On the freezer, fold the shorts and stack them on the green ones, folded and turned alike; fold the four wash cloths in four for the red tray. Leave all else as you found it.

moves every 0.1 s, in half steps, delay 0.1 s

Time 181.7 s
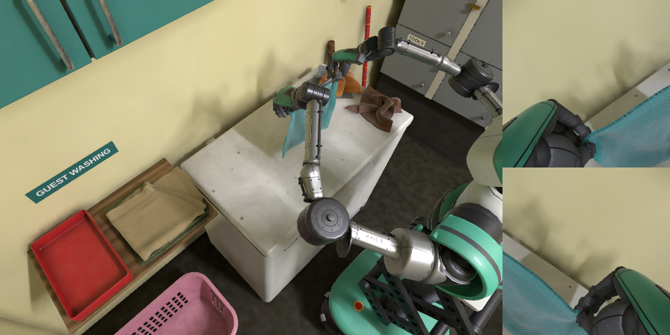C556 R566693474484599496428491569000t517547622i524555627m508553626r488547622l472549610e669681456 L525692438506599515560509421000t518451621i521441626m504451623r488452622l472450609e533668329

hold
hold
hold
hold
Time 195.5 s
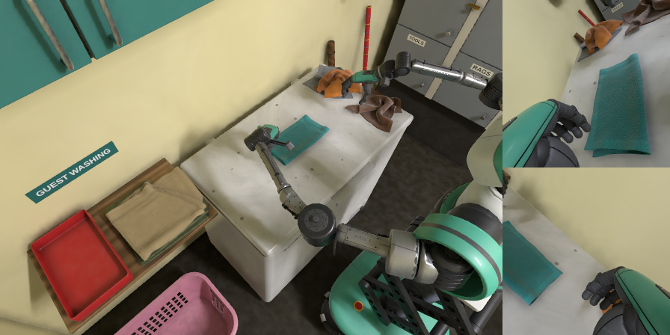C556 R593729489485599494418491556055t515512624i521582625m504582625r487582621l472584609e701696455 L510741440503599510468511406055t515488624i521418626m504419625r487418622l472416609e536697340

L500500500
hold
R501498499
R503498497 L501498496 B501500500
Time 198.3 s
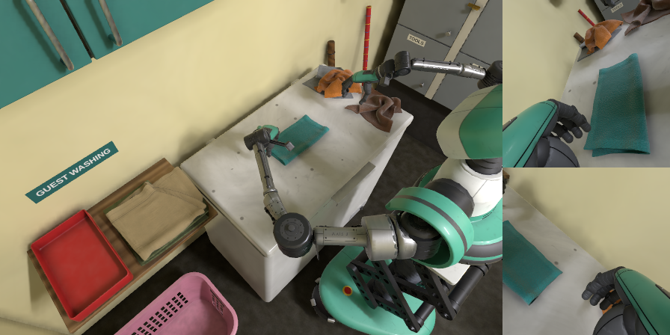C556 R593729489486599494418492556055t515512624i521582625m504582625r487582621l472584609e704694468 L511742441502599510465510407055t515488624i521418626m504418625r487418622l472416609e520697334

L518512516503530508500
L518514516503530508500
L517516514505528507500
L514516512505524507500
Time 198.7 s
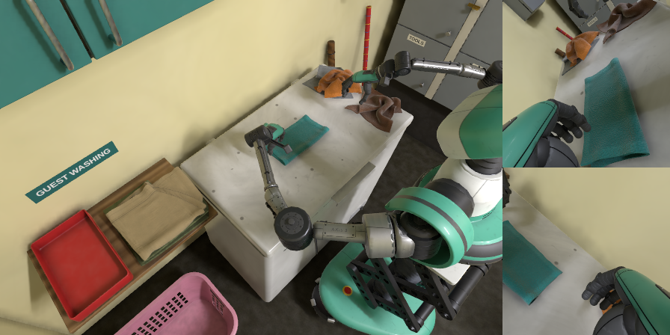C556 R593729489486599494418492556055t515512624i521582625m504582625r487582621l472584609e704694468 L514745444499599513445510417055t515488624i521418626m504418625r487418622l472416609e521700340

L511518509503520505500
L511518509503518505500
L510520506502516504500
L506522505502512504500
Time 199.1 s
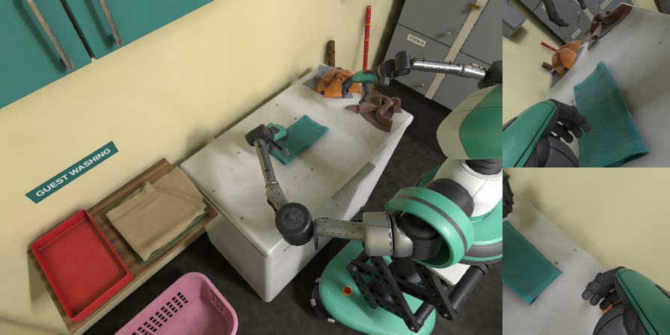C556 R593729489486599494418492556055t515512624i521582625m504582625r487582621l472584609e704694468 L517749446497599515434509426055t515488624i521418626m504418625r487418622l472416609e523702344

L505524504500508503500
L502524501502504501500
L503526500
L500530500
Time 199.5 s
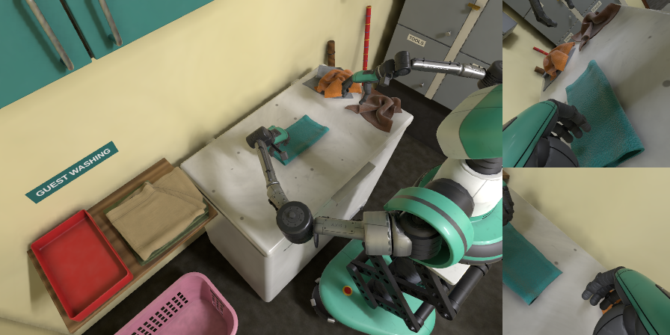C556 R593729489486599494418492556055t515512624i521582625m504582625r487582621l472584609e704694468 L517755447496599516431509429055t515488624i521418626m504418625r487418622l472416609e523705345

L500530500e502504504
L500528500
L500520500
L501514498
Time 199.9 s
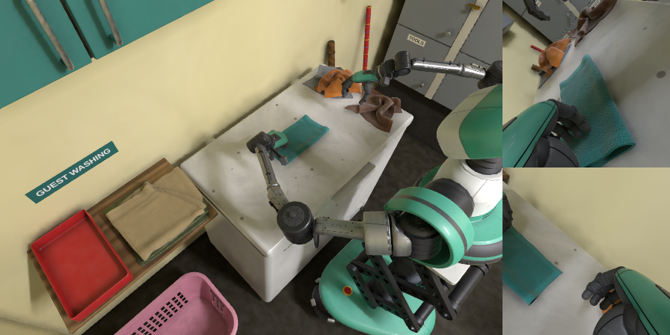C556 R593729489486599494418492556055t515512624i521582625m504582625r487582621l472584609e704694468 L517760447496599516431509429055t515488624i521418626m504418625r487418622l472416609e524706345

L501510498
L500508500
hold
hold
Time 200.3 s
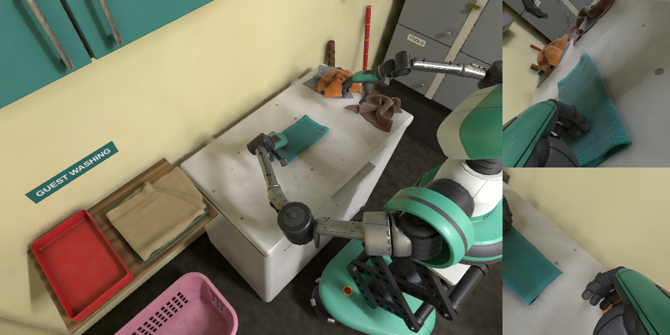C556 R593729488486599494418492556055t515512624i521582625m504582625r487582621l472584609e704694468 L517762447496599516431509428055t515488624i521418626m504418625r487418622l472416609e524707346

hold
L502504501t500497500i500501500m500501500r500504500l500504500
L503504503t500487499i500506499m500503499r500505500l500506500
Lt501473495i499514498m500507498
Lt502469493i499517498m500509499r500504500l500504500
Lt504466487i499522495m500513498r500506500l500505500
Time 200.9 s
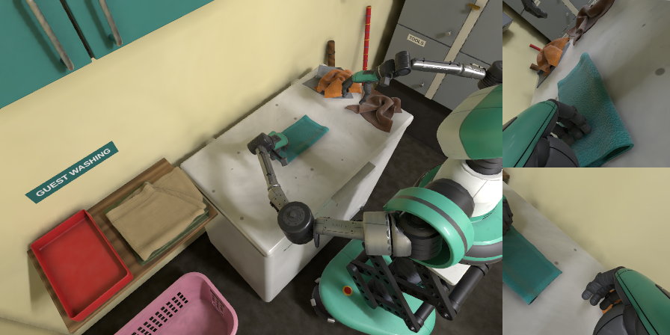C556 R593729489486599494418492556055t515512624i521582625m504582625r487582621l472584609e704694468 L518762448496599516431509429030t516470622i521426624m504424624r487423622l472422609e524707346

L498500499501500498500t503476490i500518495m500512498r500508500l500508500
Lt501491498i500511498m500510499r500510500l501509500
L498500499501502498500t500498501i500508499m500505500
L500500500501502498500t499504503i500505500m500501501r500503500l500502500
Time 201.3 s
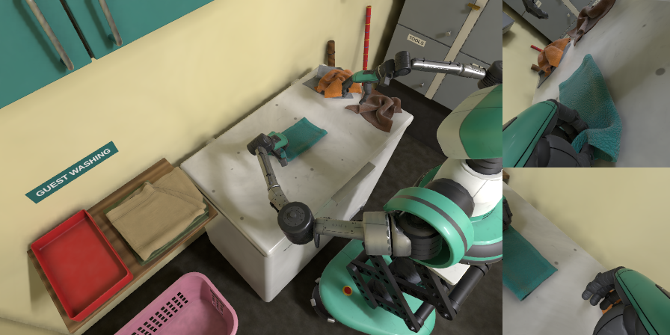C556 R593729488486599494418492556055t515512624i521582625m504582625r487582621l472584609e704694468 L517762447497599517431510429002t518452617i520436624m504436623r487433622l472431609e524707346

L501502498503500497500t498513505i500501500m500498501r500499500
L501502498503500497500t498519506i501496501m500497502r500497500l500498500
Lt498516505i501497501m500499501r501500500l500501500
L500502500501500498500t499512503m500500501r500501500l500501500
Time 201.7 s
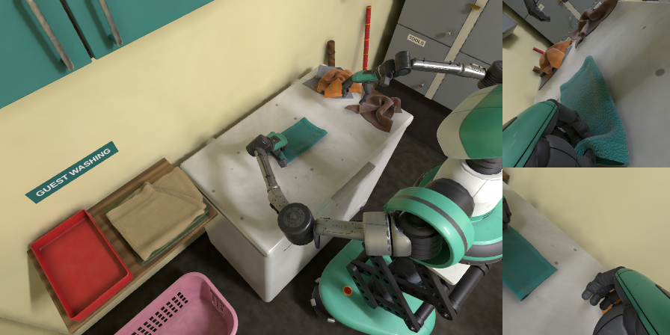C556 R593729488486599494418492556055t515512624i521582625m504582625r487582621l472584609e704694468 L517762447499598519430513429016t516466623i521435625m504434625r487433622l472431609e525708346

L500502500503500497500t500504502i500500501m500502501r500504500l500503500
Lt501495499i500502500m500501500r500505500l500505500
Lt502478493i499511497m500505498r500505500
L498506499501502498500t505463483i499519493m501510496r500504500l500504500
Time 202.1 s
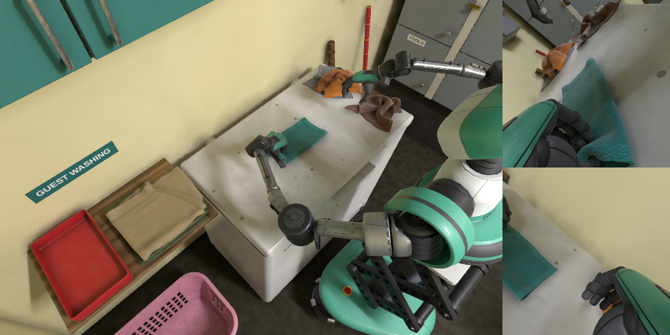C556 R593729488486599494418492556055t515512624i521582625m504582625r487582621l472584609e704694468 L518761447500598520431515429016t515467624i521436625m504436625r488437622l472435609e525708345

Lt505465480i499520491m501511495
Lt504472483i499518492r500502500l500502500
Lt504474485i499518493m500509497r500502500l500502500
Lt505473484i500520493
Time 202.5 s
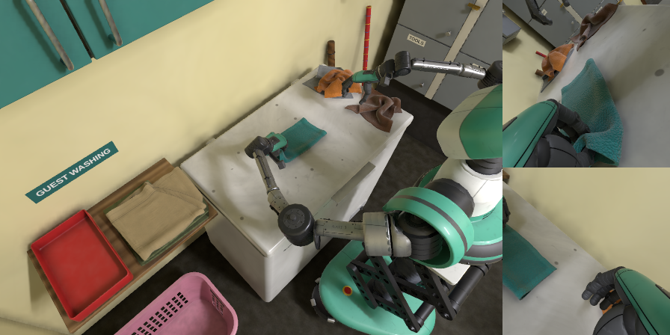C556 R593729488486599494418492556055t515512624i521582625m504582625r487582621l472584609e704694468 L517762447501598521430516430000t516455620i520439624m504440624r487442622l472440609e525709345

L500500500t505472483i500521492m500511496r500502500l500502500
Lt505471482i500522491r500502500l500502500
Lt505470482m501511496r500502500l500502500
hold
Lm501511496r500502500l500502500
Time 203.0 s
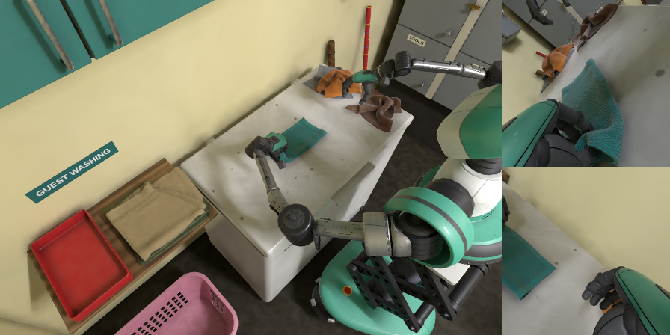C556 R593729489486599494418492556055t515512624i521582625m504582625r487582621l472584609e704694468 L517762447501598521430516430000t520455621i527440625m505442624r487444622l472442609e525708345

Lt501469481i493522491
Lm500511495
Lt501468481r500501500l500501500
Li489518492m500511495r500501500l500501500
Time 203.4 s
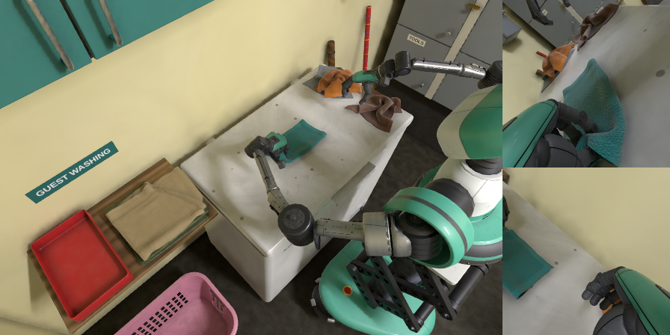C556 R593729488486599494418492556055t515512624i521582625m504582625r487582621l472584609e704694468 L518762447501598521430516430000t519454621i531443624m504442625r487445622l472443609e525708345

Lt502468480i489519492r500502500l500502500
L500502500m500512495
L503494503497498503500t503468480i490521491
L508484507496498505500
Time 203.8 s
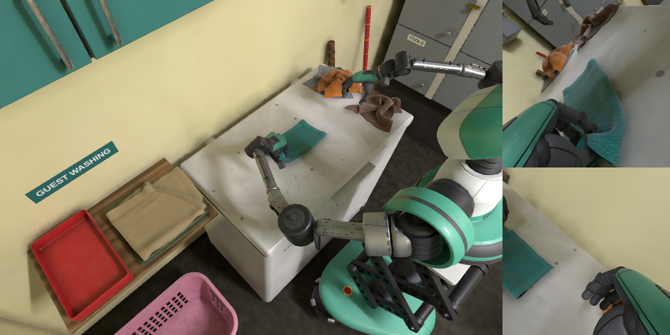C556 R593729488486599494418492556055t515512624i521582625m504582625r487582621l472584609e704694468 L518761448501598520431515430000t518454621i531444625m503443625r487447622l472445609e525708345

L511474509496500505500t503467479m502512494r500501500l500501500
L511470509496500505500
L511470509495500506500
L511472509495500506500
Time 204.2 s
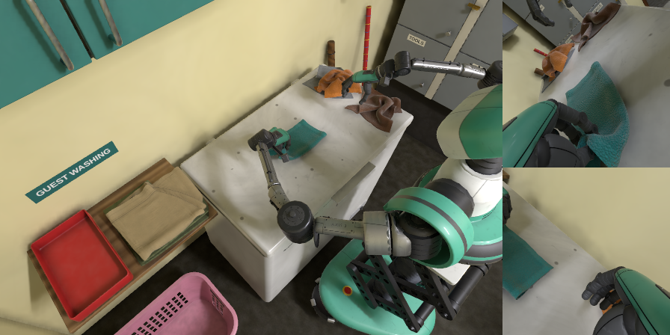C556 R593729488486599494418492556055t515512624i521582625m504582625r487582621l472584609e704694468 L520756449497599517430510429000t518453621i531444625m505443625r487448622l472446609e524705347

L508470509496498505500m500513494
L509472508496498505500
L506480505
L503492503499500502500
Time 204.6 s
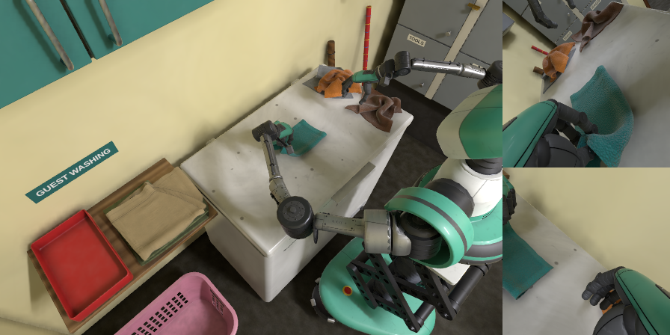C556 R593729489486599494418492556055t515512624i521582625m504582625r487582621l472584609e704694468 L521750451494599514431506428000t518453621i531444625m503443625r487448622l472446609e524702348

L500498500
hold
L500498500
L508486507496500502500
L517470515492500506500
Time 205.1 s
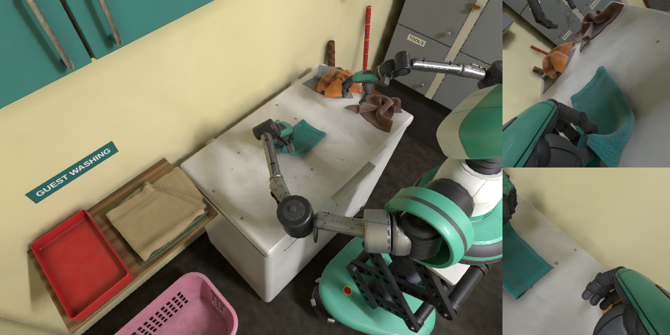C556 R593729488486599494418492556055t515512624i521582625m504582625r487582621l472584609e704694468 L521750451493599513431505428000t518453621i531444625m503443625r487448622l472446609e524701349

L524464521491500508500
L527466521491500508500e505468531
L525472520489500509500
L526476522491500511500
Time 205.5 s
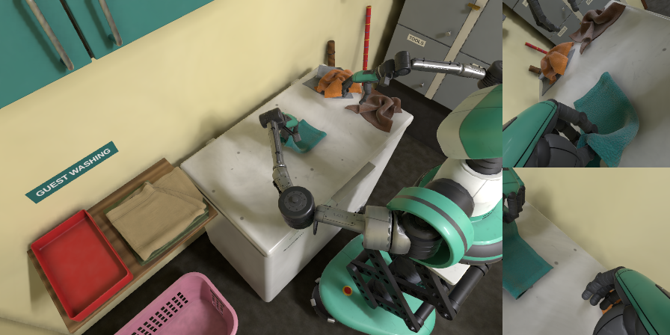C556 R593729489486599494418492556055t515512624i521582625m504582625r487582621l472584609e704694468 L526743455488599506431496428000t517453621i531444625m503443625r487448622l472446609e525695355

L527482524492500509500
L527488524492500509500i489519491
L527494524491500511500
L530500524492500512500i490520491
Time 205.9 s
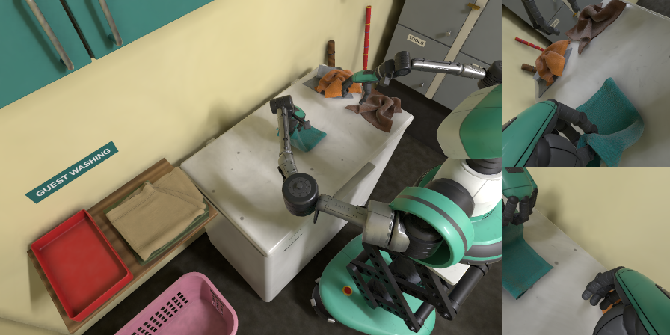C556 R593729489486599494418492556055t515512624i521582625m504582625r487582621l472584609e704694468 L532740460481598500432487428000t517453621i529443625m503443625r487448622l472446609e528692363

L531502525492500512500
L533504526492498512500i493523489
L533508526492498512500i500525488
L530508526492500512500
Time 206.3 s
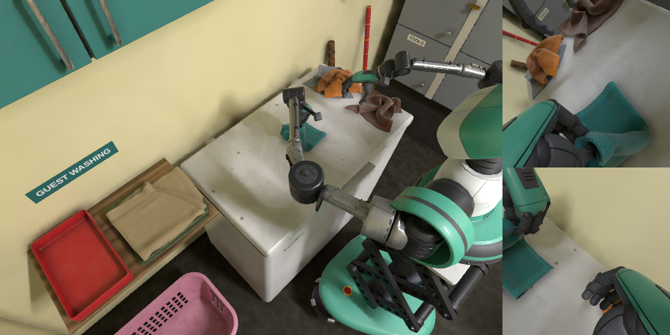C556 R593729489486599494418492556055t515512624i521582625m504582625r487582621l472584609e704694468 L538741465473596493434476429000t517452621i522441626m503443625r487448622l472446609e533690371

L530510526492500512500
L529512525492498512500
L526512522494498510500e531490535
L525514520494500510500
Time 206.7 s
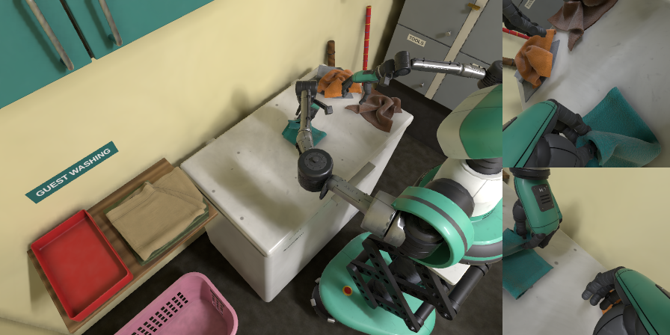C556 R593729489486599494418492556055t515512624i521582625m504582625r487582621l472584609e704694468 L544743471465593487437466430000t518452621i522441626m503444625r487448622l472446609e540688380

L525516520494500510500
L523518520492498509500
L521522518492498509500
L521526518492498509500
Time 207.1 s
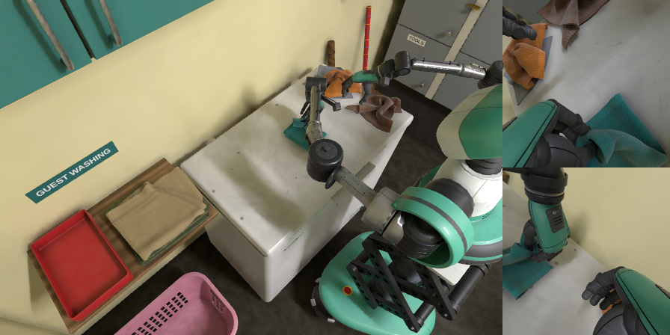C556 R593729489486599494418492556055t515512624i521582625m504582625r487582621l472584609e704694468 L548747475459589482440458432000t518452621i522441626m503444625r487448622l472446609e549689387

L520528517493498508500
L518526516493498508500
L512518508
L506506502
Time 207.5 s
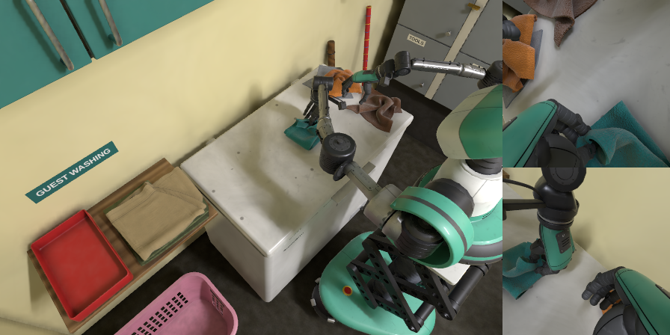C556 R593729489486599494418492556055t515512624i521582625m504582625r487582621l472584609e704694468 L552752478454586476444451433000t518452621i522441626m503444625r487448622l472446609e558691393

L500500500
hold
L500500500499500502500
hold
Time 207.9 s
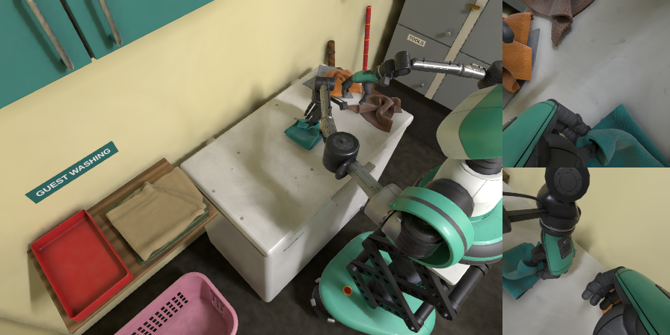C556 R593729488486599494418492556055t515512624i521582625m504582625r487582621l472584609e704694468 L553753478454586476444451433000t518452621i522441626m503444625r487448622l472446609e558691393

L506504502500500500500
L510512506503500497500
L512514508
L510510506503500497500
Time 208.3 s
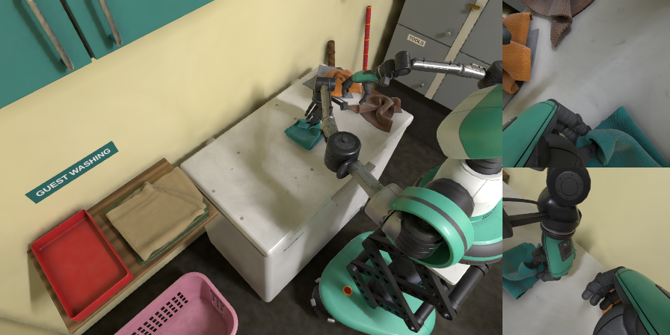C556 R593729489486599494418492556055t515512624i521582625m504582625r487582621l472584609e704694468 L554755479455586476443452433000t518452621i522441626m503444625r487448622l472446609e560692394

L507506504504500498500t502474484i497522490m501510495
L502502501504500498500t500490495i498513495m501505498r500497500l500497500
L500500500503500497500t497509502i497502499m501497500r500493500l500494500
L500500500503500497500t496511504i494500500m501498501r500495500l500495500
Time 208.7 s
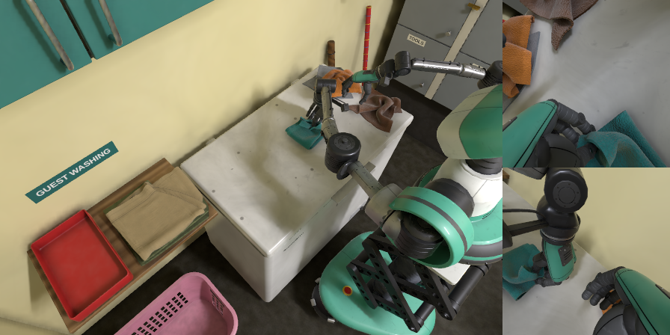C556 R593729489486599494418492556055t515512624i521582625m504582625r487582621l472584609e704694468 L555756480456587479443454432000t518452621i526442626m503445624r487447622l472445609e559693393

L500500500503500497500t497519504i497497500m501493501r500492500l500493500
L500498500503500497500t498512503i497500500m500498501r500498500l500498500
L500498500503500497500t500509500i499495500m500494500r500494500l500494500
L501498498503502497500t501499500i500500499m500501500r500500499l500499500
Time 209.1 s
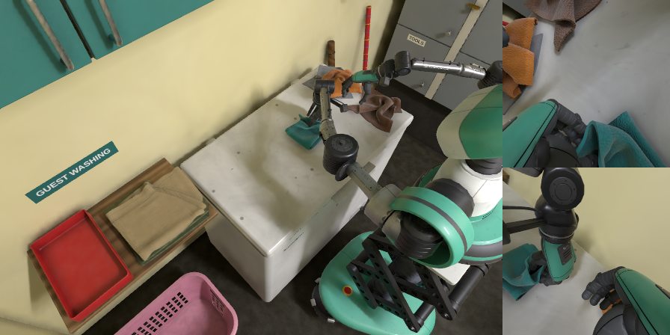C556 R593729489486599494418492556055t515512624i521582625m504582625r487582621l472584609e704694468 L555756480458589480442457431014t514469625i520440626m504440626r487440622l472438609e557693392

L501500498503502497500t501502499i501495499m500495499r500495500l501494500
L500500500504500495500t500499500i501499500m500499500r500499500l501499500
L498498499504500495500t500505500i500493501m500494500r500494500l500494500
L500498500504502495500t500501500i500499501m500499500r500499500l500499500
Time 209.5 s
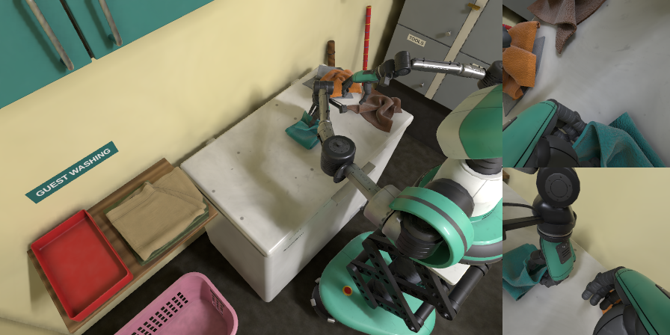C556 R593729489486599494418492556055t515512624i521582625m504582625r487582621l472584609e704694468 L555756480460590483440460431019t515470625i521437625m504436625r487436622l473434609e555694391

L502500501507502492500t500506500i500494500m500494500r500494500l500494500
L506500502508502491500t500500499i500501500m500501500r500501500l500500499
L509500505512502489500t500505500i500495500m500495500r500495500l500495500
L513500509515504486500t500501500i500499500m500500499r500499500l500499500
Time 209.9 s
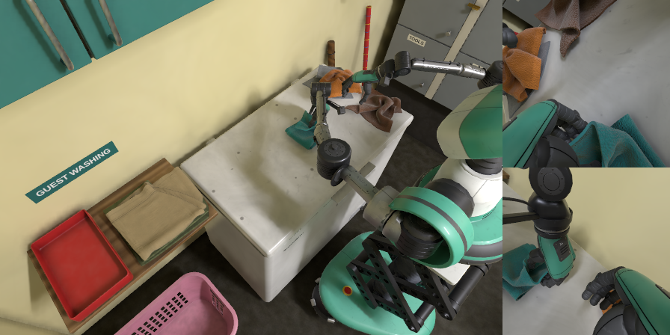C556 R593729489486599494418492556055t515512624i521582625m504582625r487582621l472584609e704694468 L556756481465593488437467430026t515474624i521433626m504433625r487433622l473430609e552695389

L515500510516504485500t500506500i500494500m500494500r500494500l500494500
L516500512515504483500t500501500i500500499m500499500r500499500l500500499
L519502511514504483500t500505500i500496500m500495500r500496500l500496500
L518502513515502486500i500497500m500497500r500497500
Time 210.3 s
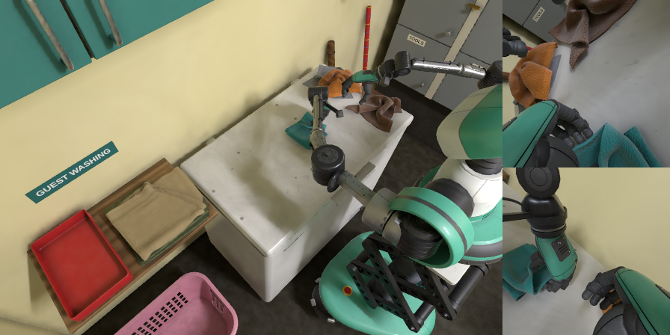C556 R593729489486599494418492556055t515512624i521582625m504582625r487582621l472584609e704694468 L560756484476597500432483429034t515478624i521429625m504429625r487428622l473427609e549699386

L518500510513502488500
L516494509511502488500
L513492509509500489500
L515488510511498491500
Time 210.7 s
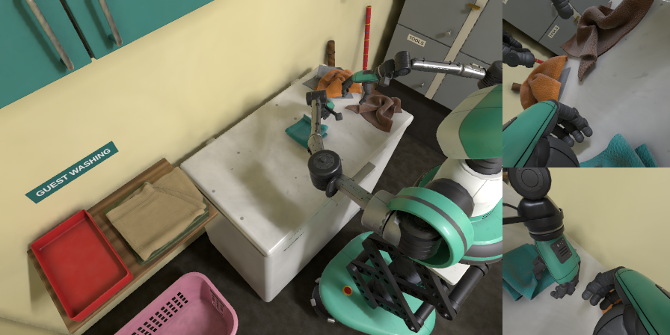C556 R593729489486599494418492556055t515512624i521582625m504582625r487582621l472584609e704694468 L564756487485598509430495429040t515481624i521426625m504426625r487425622l472424609e548702384

L516486509509498492500
L515484508507498492500
L510488506505500494500
L505494504503500497500
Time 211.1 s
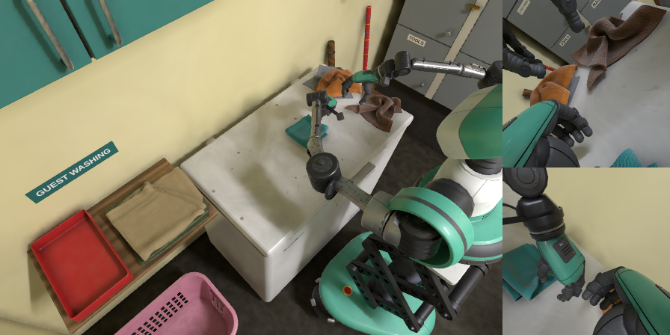C556 R593729489486599494418492556055t515512624i521582625m504582625r487582621l472584609e704694468 L567753489490598515431504428040t515481624i521426625m504426625r487425622l472424609e547703383

hold
L501500498
hold
Li500499500m500499500l500499500
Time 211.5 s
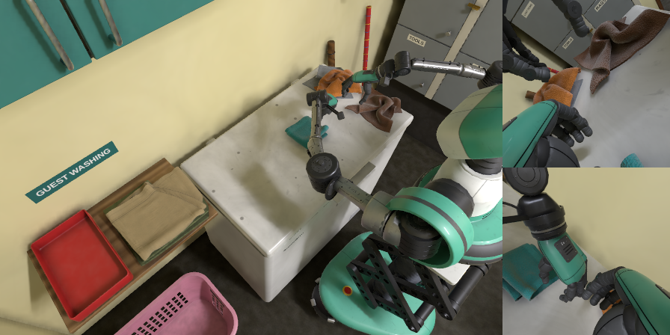C556 R593729489486599494418492556055t515512624i521582625m504582625r487582621l472584609e704694468 L568753489491598515431505428040t515481624i521426625m504426625r487425622l472424609e547703383

L497490495498492499500t500502500i500498500m500498500r500498500l500498500
L492476485498480496500t500501500i500499500m500499500r500499500l500499500
L490468478500472494500t500503500i500497500m500497500r500497500l500497500e460478470
L491468476500470494500t501501500i500499500m500499500r500499500l500499500
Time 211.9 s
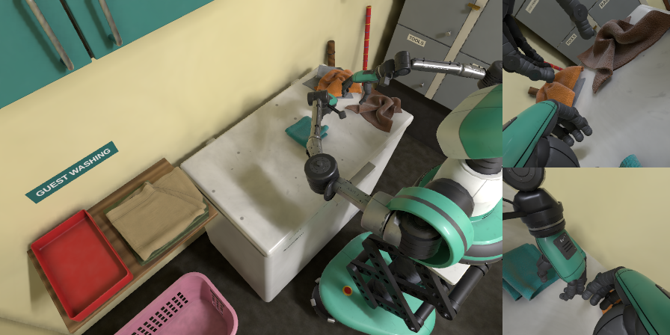C556 R593729489486599494418492556055t515512624i521582625m504582625r487582621l472584609e704694468 L567750487491599514438506422043t514482624i521424625m504424625r487424622l472422609e542700379

L492472479500472494500t501504500i500496500m500496500r500496500l500496500
L492476479500472494500t500501500i500499500m500499500r500499500l500499500
L490482481500472494500t500505500i500496500m500496500r500495500l500495500
L490486481500472494500t500501500i500499500m500499500r500499500l500499500
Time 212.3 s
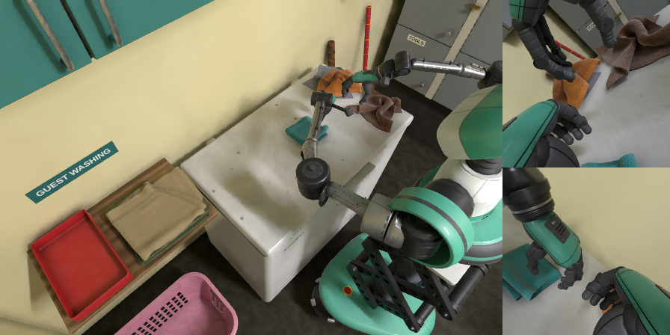C556 R593729489486599494418492556055t515512624i521582625m504582625r487582621l472584609e704694468 L565744482492599513457508410048t515485624i521422625m504421625r487421622l472419609e536697374

L490492481501472496500t500504500i500496500m500496500r500496500l500496500
L490498481501472496500t500501500i500499500m500499500r501500500l500500499
L490500481501470496500t500503500i500497500m500497500r500497500l500498500
L490502481503468497500t500501500i500499500m500499500r500499500
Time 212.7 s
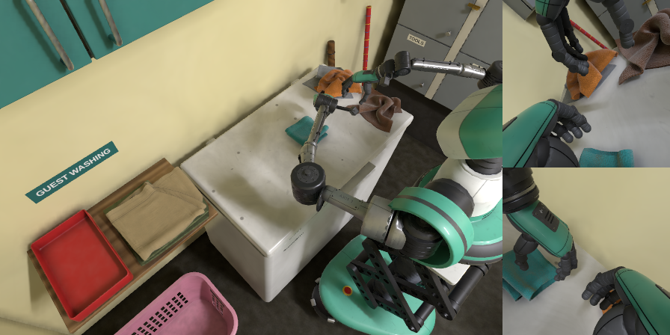C556 R593729488486599494418492556055t515512624i521582625m504582625r487582621l472584609e704694468 L563743478493599512477510403054t515488624i521419626m504418625r488418622l472416609e532696369

L490502481503466497500t500503500i500498500m500498500r500497500l500498500e489496482
L489504479504464495500t500501500i500499500m500499500r500499500e490498484
L489502479504464495500t500502500i500498500m500498500r500498500l500498500
L489504479504464495500t500501500m500499500r500499500l500499500
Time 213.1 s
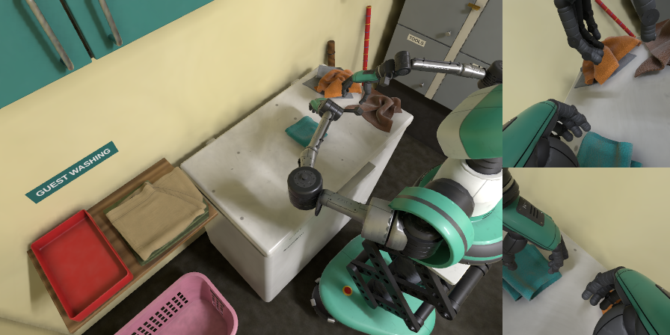C556 R593729489486599494418492556055t515512624i521582625m504582625r487582621l472584609e704694468 L560743474493599513503514401058t515490624i521417626m504417625r488416622l472414609e530696365

L490502481504464495500t500502500i500498500m500498500r500498500l500498500
L489504482504464495500t500501500m500499500r500499500l500499500
L489504482504464495500t500502500i500498500m500498500r500498500
L489504482504466495500i500499500r500499500
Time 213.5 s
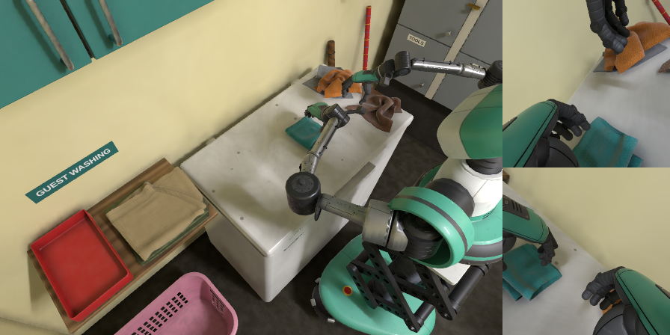C556 R593729489486599494418492556055t515512624i521582625m504582625r487582621l472584609e704694468 L558744470493599515530516406062t515491624i521415626m504415625r488414622l472412609e529699363

L490504484504468495500t500502500i500498500m500498500r500498500l500499500e500506500
L492506485504470495500e502506501
L493508486504472498500t500502500m500498500l501499500e503508503
L494506489504474498500i500499500r500499500l501499500
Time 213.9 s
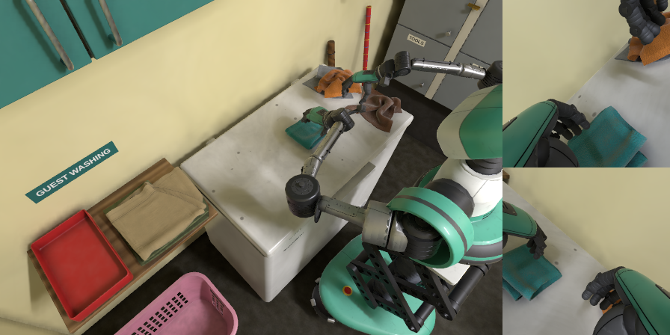C556 R593729489486599494418492556055t515512624i521582625m504582625r487582621l472584609e704694468 L555745467492598517552518416065t515493624i521413626m504413625r487412622l472411609e530701363

L495508490503480497500r500499500l500499500
L494506492501484498500t500501500i500499500m500499500r500498500l500499500
L495508493501488498500t500502500i500498500m500499500l500498499
L498510496501492498500
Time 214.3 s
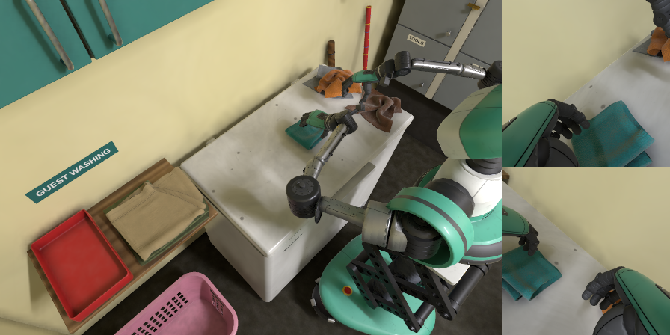C556 R593729489486599494418492556055t515512624i521582625m504582625r487582621l472584609e704694468 L554747465491598518563519424067t515494624i521412626m504412625r487411622l472410609e530702364

L500514497
L501518498
L500526500l499497499
L500532500
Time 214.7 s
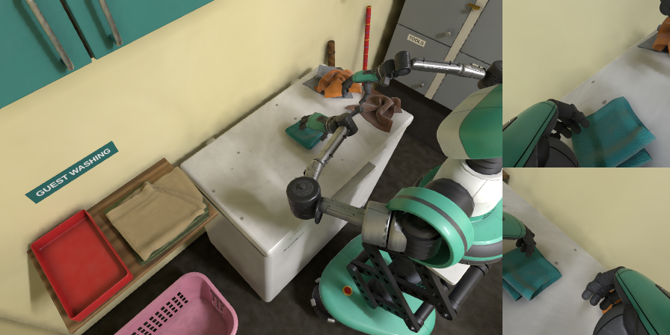C556 R593729489486599494418492556055t515512624i521582625m504582625r487582621l472584609e704694468 L554750465491598518565519427070t515496625i521410626m504411625r487410622l473411609e531705364

L501534498
L501530498
L500524500e503504503
L500518500
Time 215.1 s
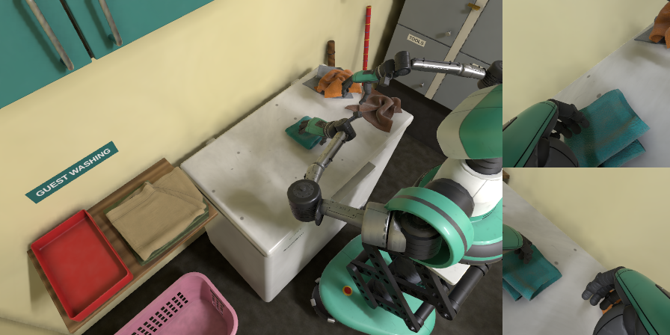C556 R593729489486599494418492556055t515512624i521582625m504582625r487582621l472584609e704694468 L554758464491598518565519427070t515496625i521410626m504411625r487410622l473410609e532707364

L500514500
L501512498
L500506500
hold
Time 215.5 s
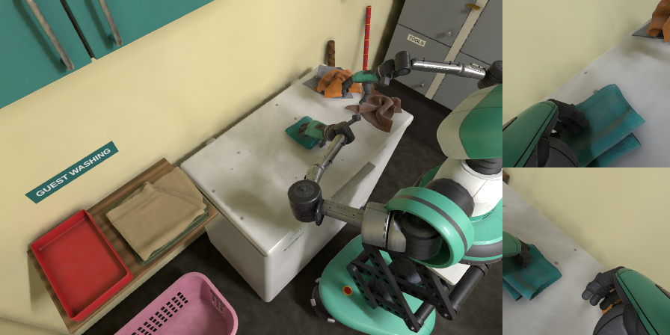C556 R593729489486599494418492556055t515512624i521582625m504582625r487582621l472584609e704694468 L554760465491598518565519427070t515496625i521410626m504411625r487410622l473410609e532708364

hold
L500504500497500497500t500499500m500501500r500501500l500499500
L499504502494500495500t500495500i500502500r500505500l500503500
L497504503t501481499i499509500m500505500r500506500
